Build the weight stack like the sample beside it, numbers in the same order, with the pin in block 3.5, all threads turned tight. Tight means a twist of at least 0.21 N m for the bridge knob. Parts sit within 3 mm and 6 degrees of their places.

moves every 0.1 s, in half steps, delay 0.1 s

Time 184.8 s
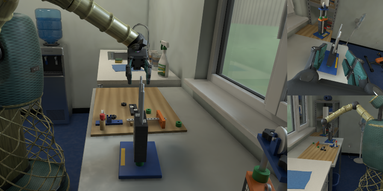C521 R497558454510545411401501489058e404474448

R492552597e539510573
R492554595498498500500e540524558
R492556588e536516574
R492556588500498500500e533508590
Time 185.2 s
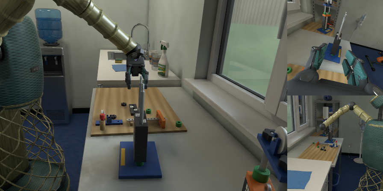C521 R495570474513542410401501486058e413477464

R492554595e532516583
R491554594502498500500
R492560588
R492558588504498501500
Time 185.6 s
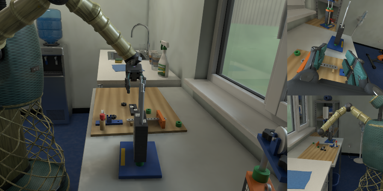C521 R493582494514543411401501485058e420483480

R491556590
R490552586503498503500
R492546570
R497532551
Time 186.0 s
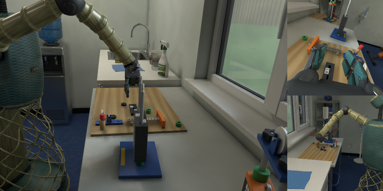C521 R491594513514545412401500484058e425492492

R497518530
R497506514
hold
hold
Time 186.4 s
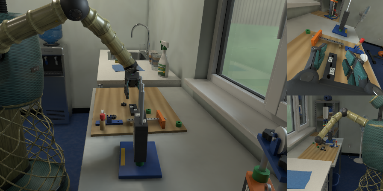C521 R490598518514545412401500484058e427494495

hold
hold
R500500500
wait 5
R500500498
hold
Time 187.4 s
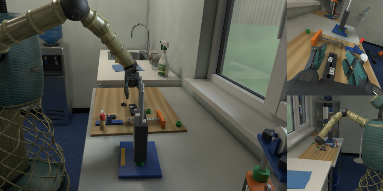C521 R490598518514545412401500484058e427494495

hold
hold
R500522492
R500544484
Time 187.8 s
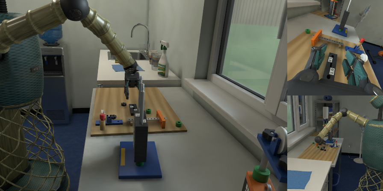C521 R490599517514545412401500484058e427495495

R500552482500502500500
R502548484
R499544487
R500536490
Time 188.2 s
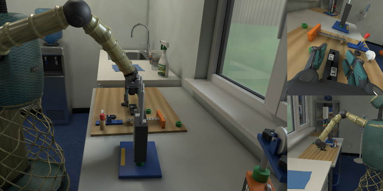C521 R490610514513545412401500485058e430502494

R499520494
R500506498
hold
R500498500502500500470
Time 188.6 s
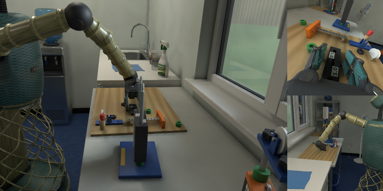C521 R490613513513545412401500485058e430504494

hold
R500500500500500500500
hold
hold
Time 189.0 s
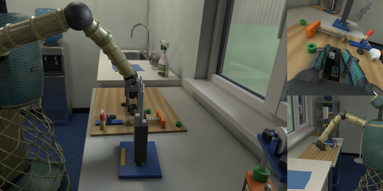C521 R490613513513545412401500485040e430504493

hold
R498476500
R498450500
R498420489500502498500
R493406476499506498500
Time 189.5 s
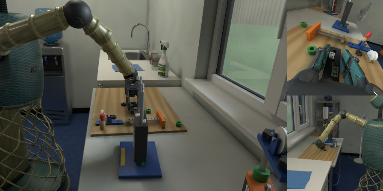C521 R490606512514546412401500485040e428497491

R490412453497510497500
R487430431497514495500e466432486
R485442414496516493500e465436484
R484444408495516495500e466448461
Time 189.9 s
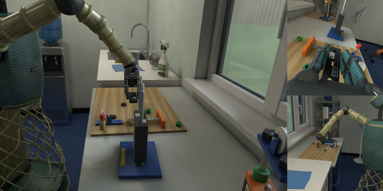C521 R488590500508544410400503493040e420483486

R484446402497512497500
R484448400499510498500
R483450404
R483448404500502502500
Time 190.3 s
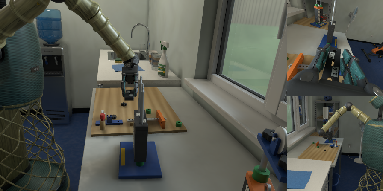C521 R485579479501542409400505501040e413473473

R483448404501498504500
R485448404501494504500
R485448404501494502500
R483450406501494502500
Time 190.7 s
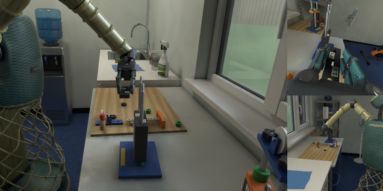C521 R482568458503543410400503498040e401465458

R483450404501496502500
R483450404501496502500
R484448402501496502500
R481450405
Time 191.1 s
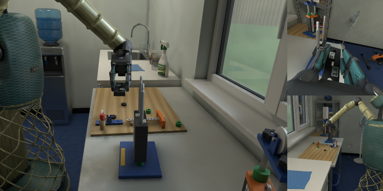C521 R479558436505544411400501495040e388458444

R482452410500498502500
R486454419500496502500
R488464436
R491474457
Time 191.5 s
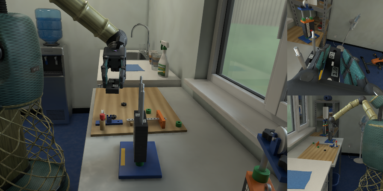C521 R476548417506545411400500493040e376455434

R494486480500500500500
hold
R501496504
hold
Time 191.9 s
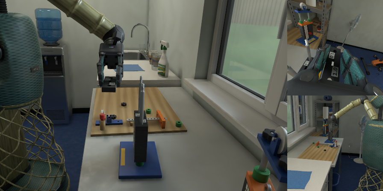C521 R475546413507545411400500492040e374455432

R500498502
hold
hold
hold
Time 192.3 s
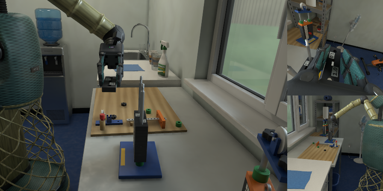C521 R475546413507545411400500493040e374455432

hold
hold
R499496504
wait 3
R514484501
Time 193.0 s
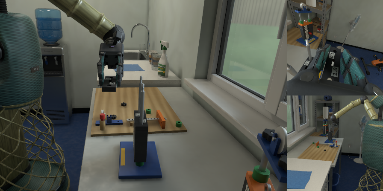C521 R475546413507545411400500493040e374455432

R533470501
R551460502500500498500
R564456500
R574464501
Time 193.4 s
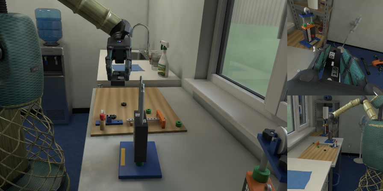C521 R485539413506546411400500493040e378456436

R578478502
R565496503
R545506502
R522516501
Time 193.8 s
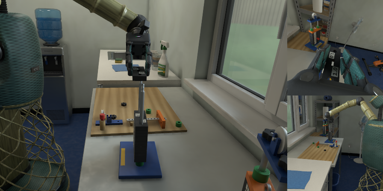C521 R499537413506546411400500493040e388461440

R506524501
R500528502
R498526501
R498516501
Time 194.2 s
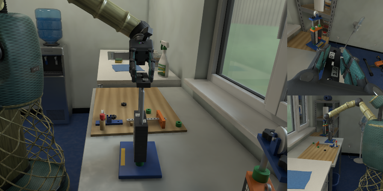C521 R500543413507545411400501492040e390463440

hold
R500496502
hold
R500496502
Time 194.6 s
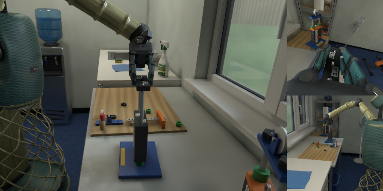C521 R500544413507545411400501492040e391464440

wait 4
R498498501
R498500500500502500500
R498504500
R500508502
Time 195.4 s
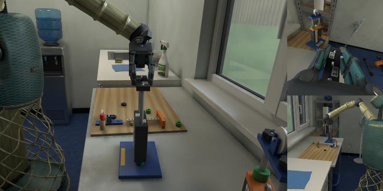C521 R500545413506545411400501493040e391464440

R500514502
R500520502
R500530502
R500544502
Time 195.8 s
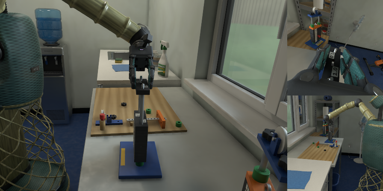C521 R500549413506545411400501493040e393466439

R500562502
R500576502
R500576502
R500562502
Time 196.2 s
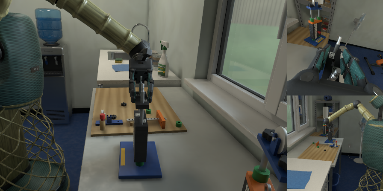C521 R500564413506545411400501493040e398473439

R500544502
R500530502
R500514502
R500502502
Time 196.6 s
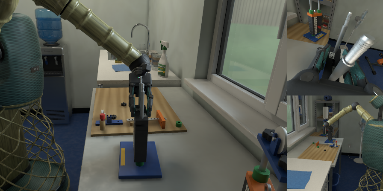C521 R500573413506545411400500493040e401477439

hold
hold
R500498500500500500514
hold
hold
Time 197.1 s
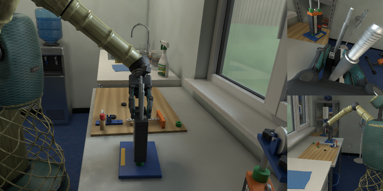C521 R500573413506545411400500493045e401477439

hold
R500486502
R499456504
R497420505
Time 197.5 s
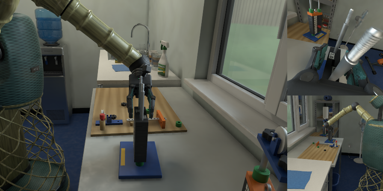C521 R500571413506545411400500493054e400475439

R496390507
R498374508
R500372508
R501394513496496501479
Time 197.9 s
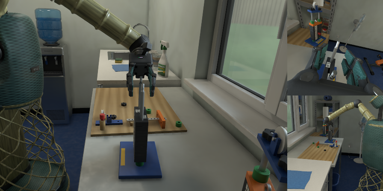C521 R500547414506546411400501493054e391464440

R504428517491490502500
R510460527485480503500
R514484538476470505500
R516498547472460508500
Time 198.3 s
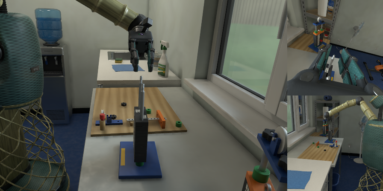C521 R501533418516539409402498482033e387457445

R517504551471452510500
R518508554473448510500
R517514549475448513500
R516520547476448515500
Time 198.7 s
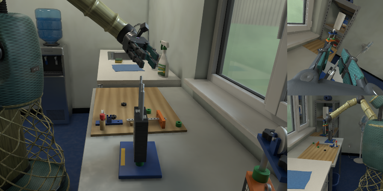C521 R505534429546522414414484451033e384452449

R516526545478448517500
R517528543479448518500
R515532542481448518500e479494483
R513534540483448521500e479496477
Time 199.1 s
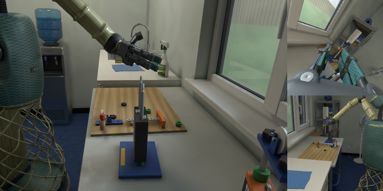C521 R508540439573516434442465427033e380451447

R514538538484448523500
R514540538484446525500
R515542534486446525500
R513542534485448527500
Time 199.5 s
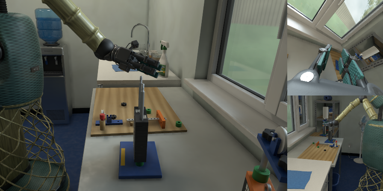C521 R511549448590524463480448417033e376452439

R511544533485450527500
R512546536487450530500
R513548534487450532500
R513548534485450531500
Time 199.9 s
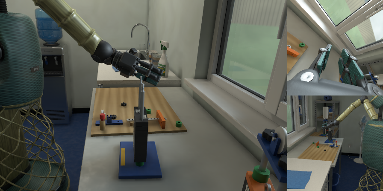C521 R514558456591541494522439424033e375455433

R513548534484452533500
R515548534484454535500
R514546536481456537500
R514548538481458539500
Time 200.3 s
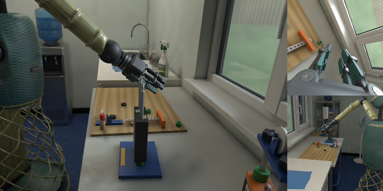C521 R516569463576563517561441446033e381458435

R514548538479460538500
R514550538477462538500e566522560
R514548536476464540500
R514548536474466541500
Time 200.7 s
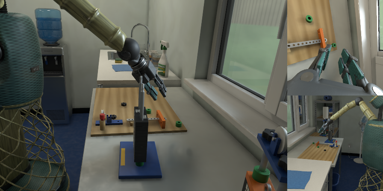C521 R519580471548584524587456477033e395463448

R516548539472468541500
R516546539470470540500
R515544534471474538500
R512536529474478533500
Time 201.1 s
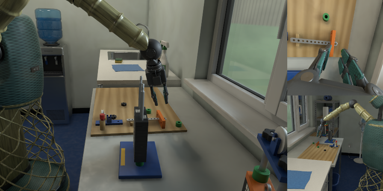C521 R522590479516598512598483506033e411473469

R509526523480484524500
R505514513487492513500
hold
hold
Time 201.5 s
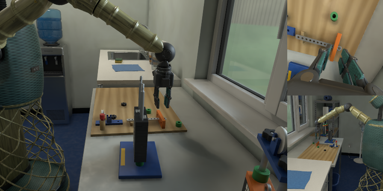C521 R524595483500600500599500517033e418480478

hold
R500500500500500500500
hold
hold
